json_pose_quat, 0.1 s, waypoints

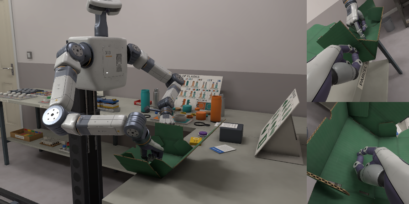R 512 -244 815, 0 -6 -100, 7 100 -6, 0, tips 33 78 95, 29 109 121, 6 40 64, -10 38 59, -22 37 54. L 428 10 834, 19 -29 -94, -49 80 -35, 0, tips 33 -78 94, 28 -107 122, 6 -40 64, -10 -38 59, -22 -37 55. Base. Camera 1059 -1053 1280, -53 82 -20, 84 55 0
{"right": {"position": [0.512, -0.244, 0.815], "rotation": [0.000, 0.036, 0.999, -0.029], "gripper": 0.000, "thumb": [0.033, 0.078, 0.095], "index": [0.029, 0.109, 0.121], "middle": [0.006, 0.040, 0.064], "ring": [-0.010, 0.038, 0.059], "little": [-0.022, 0.037, 0.054]}, "left": {"position": [0.428, 0.010, 0.834], "rotation": [0.052, -0.270, 0.947, -0.169], "gripper": 0.000, "thumb": [0.033, -0.078, 0.094], "index": [0.028, -0.107, 0.122], "middle": [0.006, -0.040, 0.064], "ring": [-0.010, -0.038, 0.059], "little": [-0.022, -0.037, 0.055]}, "base": [0.000, 0.000, 0.000]}

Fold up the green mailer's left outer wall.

{"right": {"position": [0.510, -0.249, 0.803], "rotation": [-0.002, 0.037, 0.998, -0.055], "thumb": [0.032, 0.078, 0.095], "index": [0.027, 0.095, 0.125], "middle": [0.005, 0.040, 0.064], "ring": [-0.010, 0.037, 0.059], "little": [-0.021, 0.037, 0.055]}, "left": {"position": [0.431, -0.005, 0.834], "rotation": [0.049, -0.272, 0.946, -0.171], "thumb": [0.033, -0.079, 0.094], "index": [0.028, -0.112, 0.120], "little": [-0.021, -0.037, 0.055]}}
